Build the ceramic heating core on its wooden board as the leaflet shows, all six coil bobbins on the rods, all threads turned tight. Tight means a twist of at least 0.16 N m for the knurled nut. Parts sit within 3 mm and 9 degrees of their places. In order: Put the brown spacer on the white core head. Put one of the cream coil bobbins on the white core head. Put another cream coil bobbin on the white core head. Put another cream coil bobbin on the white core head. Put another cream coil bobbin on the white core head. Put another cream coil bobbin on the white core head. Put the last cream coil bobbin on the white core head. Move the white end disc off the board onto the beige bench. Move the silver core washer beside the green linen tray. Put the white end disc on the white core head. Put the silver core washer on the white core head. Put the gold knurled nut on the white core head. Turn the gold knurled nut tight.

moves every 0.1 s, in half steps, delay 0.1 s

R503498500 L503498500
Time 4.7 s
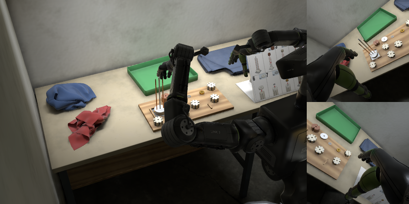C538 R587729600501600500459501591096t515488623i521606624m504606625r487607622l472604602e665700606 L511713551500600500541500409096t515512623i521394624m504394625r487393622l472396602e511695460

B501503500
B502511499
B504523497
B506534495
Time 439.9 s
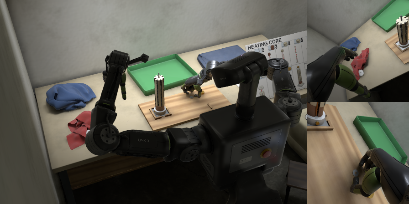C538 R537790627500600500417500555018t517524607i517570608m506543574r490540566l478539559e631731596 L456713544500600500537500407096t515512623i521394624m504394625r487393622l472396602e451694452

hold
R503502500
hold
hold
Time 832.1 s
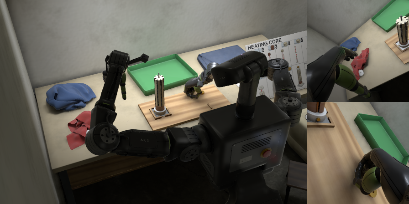C538 R538790627500600500417500555000t518539606i519551607m506543572r490540564l479539558e632731596 L456713544500600500537500407096t515512623i521394624m504394625r487393622l472396602e451694452

R502462497t499488500i498517501m500500502r500500502
R504462498t500489501i499512500e500476500
R503464500t500493501
R503474500t500496500
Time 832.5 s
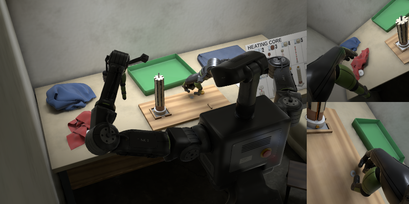C538 R538784627500600500417500555013t517527606i517568608m506543574r490540566l479539559e632727596 L456713543500600500537500407096t515512623i521394624m504394625r487393622l472396602e451694452

R501488498
hold
hold
hold
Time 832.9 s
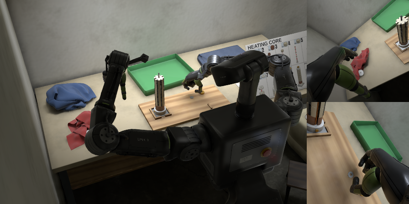C538 R538780627500600500417500555018t517524606i517570608m506543574r490540566l479539559e632726596 L456713544500600500537500407096t515512623i521394624m504394625r487393622l472396602e451694452

R503514500
R501532498
R501540498
R500538500
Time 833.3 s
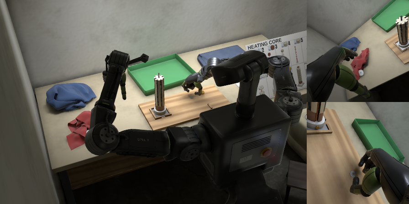C538 R538786627500600500417500555018t517524606i517570608m506543574r490540566l479539559e632729596 L456713544500600500537500407096t515512623i521394624m504394625r487393622l472396602e451694452

R503530500
R503518500
R503508500
hold
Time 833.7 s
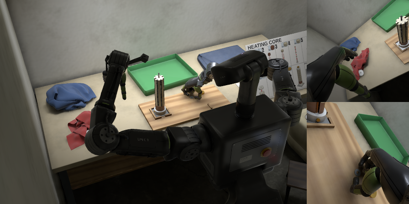C538 R538791627500600500417500555018t517524606i517570608m506543574r490540566l479539559e631731596 L456713544500600500537500407096t515512623i521394624m504394625r487393622l472396602e451694452

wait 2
Rt500505500i500495500
hold
Ri500495500
Rt501502500i501495500
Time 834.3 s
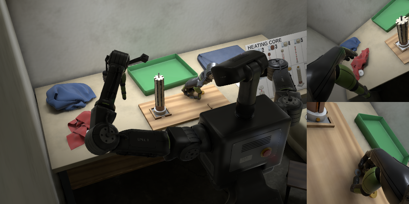C538 R538791627500600500417500555012t517528606i517566608m506543574r490540566l479539559e631731596 L456713544500600500537500407096t515512623i521394624m504394625r487393622l472396602e451694452

Rt501501500i501495500
Rt500497500i501495500
Ri500495500
Ri500495500
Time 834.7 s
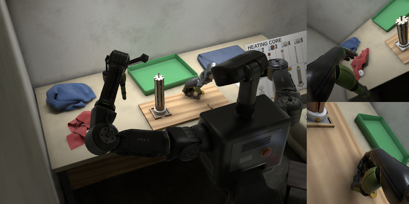C538 R537791627500600500417500555009t518528606i518560608m506543574r490540566l479539559e631731596 L456713544500600500537500407096t515512623i521394624m504394625r487393622l472396602e451694452

Ri500495500
Ri501495500
Ri501495500
Rt500501500i500499500
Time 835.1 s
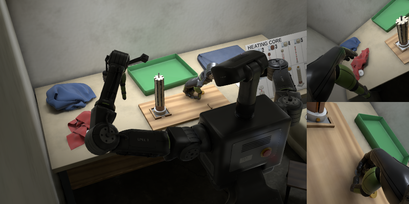C538 R537791627500600500417500555009t517526606i519555608m506543574r490540566l479539559e631731596 L456713544500600500537500407096t515512623i521394624m504394625r487393622l472396602e451694452

Rt500504499i500498498m500501498r500500498l500500499
Rt500506499i500497498m500500497r500500497l501500497
Rm500500497
Rt501503499m500500497r500500497
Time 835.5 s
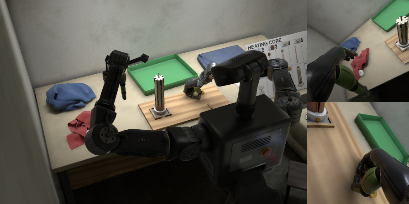C538 R538791627500600500417500555004t517529606i519552607m506544573r490540565l478539558e631731596 L456713544500600500537500407096t515512623i521394624m504394625r487393622l472396602e451694452

Rt500504501i500500501m500500503r500500502l500500503
Rt500504501
Rt500504501
Rt500504500
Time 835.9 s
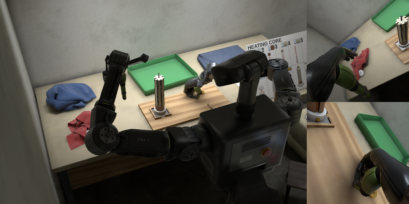C538 R538791627500600500417500555000t517535606i519551607m506543574r490540565l479539560e631731596 L456713544500600500537500407096t515512623i521394624m504394625r487393622l472396602e451694452

Rt500505500
Rt500505500
Rt500505500
Rt500500499
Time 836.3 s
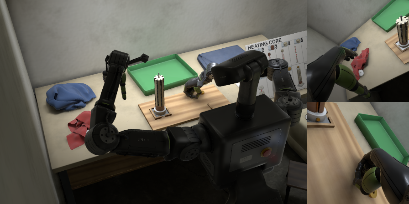C538 R538791627500600500417500555000t517540607i519552608m506543574r490540566l479539560e631731596 L456713544500600500537500407096t515512623i521394624m504394625r487393622l472396602e451694452

Rt500502498i500497498m500500498r500501499l500500498
R503490500t500500499i500499499l500500499
R503478500t500495500i499507500m500500499
R501468498t500488501i498516501m500500501r500500501l500500501
R502462497t500487500i498517500e502478501
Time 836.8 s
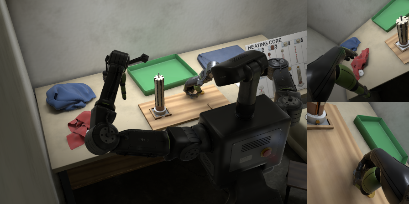C538 R537788627500600500417500555000t517535606i518558608m506543573r490541565l478539559e632730596 L456713544500600500537500407096t515512623i521394624m504394625r487393622l472396602e451694452

R504462498t500489501e500476500
R503464500t500494501i499506500
R501474498t500497500
Ri500501500
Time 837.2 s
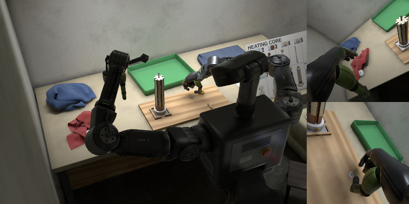C538 R537781627500600500417500555017t517524607i517570608m506543574r490541566l478539559e632726596 L456713543500600500537500407096t515512623i521394624m504394625r487393622l472396602e451694452

hold
R503498500
hold
R503508500
R503524500
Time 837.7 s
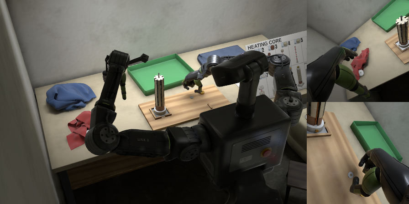C538 R537781627500600500417500555018t517524607i517570607m506543574r490541566l478539559e632726596 L456713544500600500537500407096t515512623i521394624m504394625r487393622l472396602e451694452

R504536498
R504538498
R503534500
R503524500
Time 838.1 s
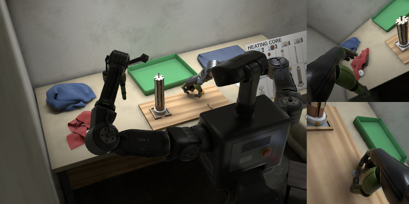C538 R538789627500600500417500555018t517524607i517570607m506543574r490541566l478539559e632730596 L456713544500600500537500407096t515512623i521394624m504394625r487393622l472396602e451694452

R503512500
hold
R503498500
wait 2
Rt500505500i500495500
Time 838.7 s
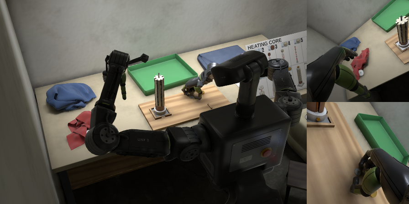C538 R538791627500600500417500555018t517524607i517570607m506543574r490541566l478539559e632731596 L456713544500600500537500407096t515512623i521394624m504394625r487393622l472396602e451694452

hold
hold
Ri500495500
Rt500501500i500495500
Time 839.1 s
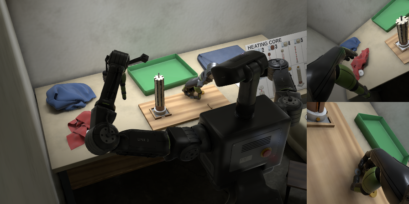C538 R538791627500600500417500555010t517529607i517565608m506543574r490541566l478539559e632731596 L456713544500600500537500407096t515512623i521394624m504394625r487393622l472396602e451694452

Rt500497500i501495500
Rt500496500i501495500
Ri501495500
Ri500495500
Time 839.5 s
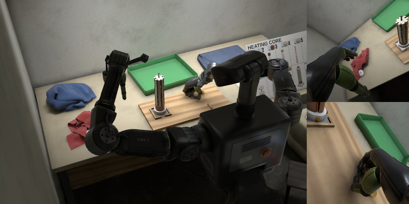C538 R538791627500600500417500555010t517526607i518560608m506543574r490541566l478539559e632731596 L456713544500600500537500407096t515512623i521394624m504394625r487393622l472396602e451694452

Ri500495500
Ri500495500
Ri501495500
Rt500503499i500499499
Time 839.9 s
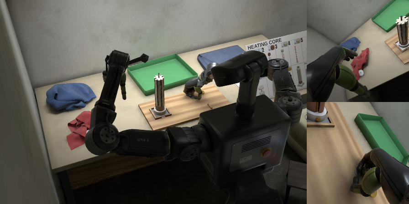C538 R538791627500600500417500555008t517525607i519554608m506543574r490541566l478539559e632731596 L456713544500600500537500407096t515512623i521394624m504394625r487393622l472396602e451694452

Rt500505500i500498500
hold
Rt500505500
Rt500505500
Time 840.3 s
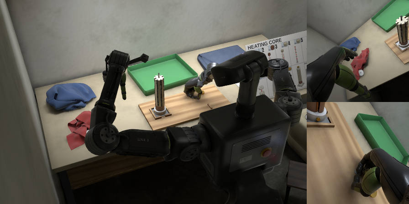C538 R538791627500600500417500555002t517531607i519552608m506543574r490541566l478539559e632731596 L456713544500600500537500407096t515512623i521394624m504394625r487393622l472396602e451694452

Rt500505500
Rt500505500
Rt500505500
Rt500505500
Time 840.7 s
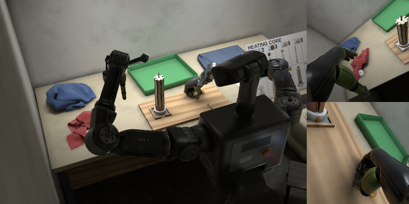C538 R538791627500600500417500555000t517537607i519551608m506543574r490541566l478539559e632731596 L456713544500600500537500407096t515512623i521394624m504394625r487393622l472396602e451694452

Rt500505500
Rt500505500
Rt500501499i500498499
Rt501502498i501497498m500500498r500500498l501500498
R503492500t501500498i501498498
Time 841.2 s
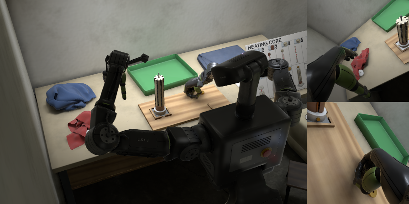C538 R538791627500600500417500555000t517540607i519552608m506543573r490541566l478539559e632731596 L456713544500600500537500407096t515512623i521394624m504394625r487393622l472396602e451694452

R503480500t500494500i499507500m500500499r500500499l501500499
R501468498t500487500i498516500m500500502r500500501l500500501
R502462497t499485500i498517500r500500502l500500502e500476503
R504462498t499490500i498512500
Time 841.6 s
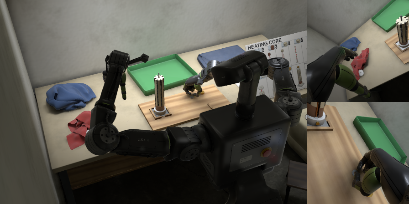C538 R538786627500600500417500555010t517529606i518564608m507543574r490540565l479539559e632728596 L456713543500600500537500407096t515512623i521394624m504394625r487393622l472396602e451694452

R503464500t500495500i499506500
R501474498t500498500
Ri500501500
R501496498
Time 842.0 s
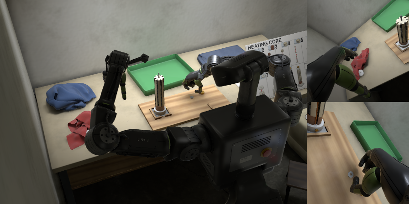C538 R538781627500600500417500555018t517524606i517570608m507543574r490540566l479539560e632726596 L456713544500600500537500407096t515512623i521394624m504394625r487393622l472396602e451694452

hold
R503498500
R503508500
R503524500
R503536500
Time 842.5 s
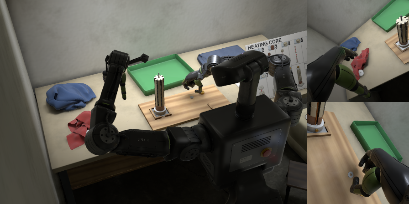C538 R538781627500600500417500555018t517524606i517570608m507543574r490540566l479539560e632726596 L456713544500600500537500407096t515512623i521394624m504394625r487393622l472396602e451694452

R503538500
R501534498
R501522498
R503512500
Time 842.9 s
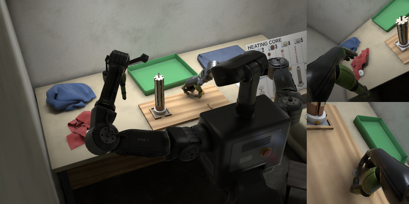C538 R538790627500600500417500555018t517524606i517570608m507543574r490540566l479539560e632731596 L456713544500600500537500407096t515512623i521394624m504394625r487393622l472396602e451694452

hold
hold
hold
hold
Rt501505500i501495500
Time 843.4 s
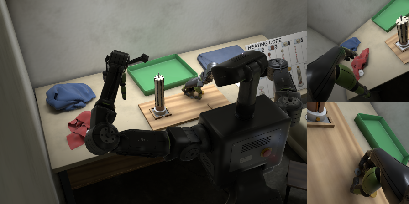C538 R538791627500600500417500555018t517524606i517570608m507543574r490540566l479539560e632731596 L456713544500600500537500407096t515512623i521394624m504394625r487393622l472396602e451694452

hold
Ri500495500
Rt500502500i500495500
Ri500495500
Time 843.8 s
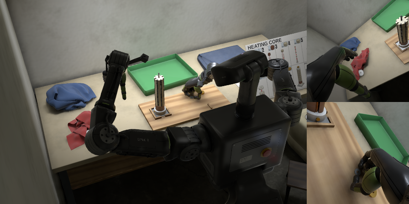C538 R538791627500600500417500555010t518529606i518565608m507543574r490540566l479539560e632731596 L456713544500600500537500407096t515512623i521394624m504394625r487393622l472396602e451694452

Rt500501500i501495500
Rt500503500i501495500
Rt500504500i501495500
Rt500504500i500495500
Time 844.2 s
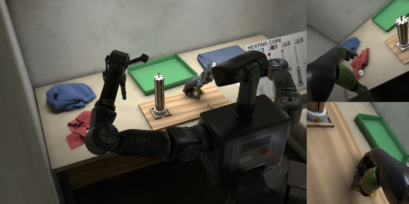C538 R538791627500600500417500555006t518531606i519559608m507543574r490540566l479539560e632731596 L456713544500600500537500407096t515512623i521394624m504394625r487393622l472396602e451694452

Rt500504500i500495500
Rt500503500i500495500
Rt500503500i501495500
Rt500503500
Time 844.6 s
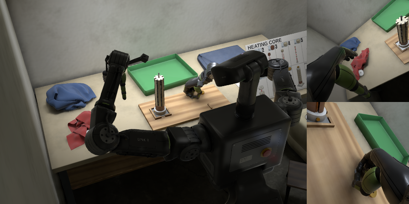C538 R538791627500600500417500555000t518535607i519553608m507543574r490540566l479539560e632731596 L456713544500600500537500407096t515512623i521394624m504394625r487393622l472396602e451694452

Rt500501499i500498499
Rt500503498i500496497m500500497r500500497l500500497
Rt500504498
Rm500500497r500500497l501500497
Rt500501500i500499500m500500497r500500497l501501498
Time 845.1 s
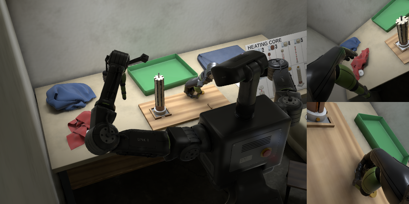C538 R538791627500600500417500555000t518538605i520549607m507543571r490540563l479539557e632731596 L456713544500600500537500407096t515512623i521394624m504394625r487393622l472396602e451694452

Rt500501500m500500497r500500497l501501498
R502496497l500500498
R502486497t500498500i499504500m499500500r499500500l501500500
R503472500t500493500i498513501m500500502r500500502l500500502
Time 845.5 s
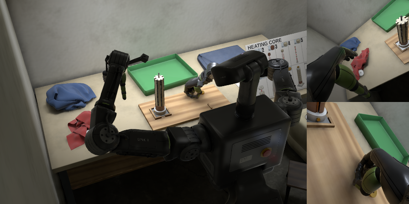C538 R538790627500600500417500555000t517538606i519550607m507543569r490540561l479540555e632731596 L456713544500600500537500407096t515512623i521394624m504394625r487393622l472396602e451694452

R503464500t500489500i498516500m500500505r500499503l500500502
R503462500t500488501i498516500m500500505r500499503e500476500 Le502500501
R503464500t500491502m500500502r500500502l500500502
R501468498t499496500m500500501r500500502
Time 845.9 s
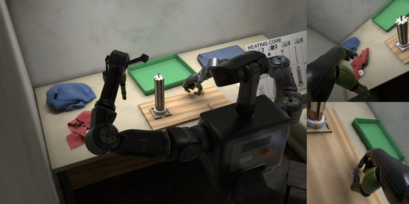C538 R538783627500600500417500555016t517525607i517568607m506543574r490539564l479540557e632727596 L456713543500600500537500407096t515512623i521394624m504394625r487393622l472396602e451694452

R501480498l500500502
Rr500500501
hold
Rl500499501
R503500500
R501514498
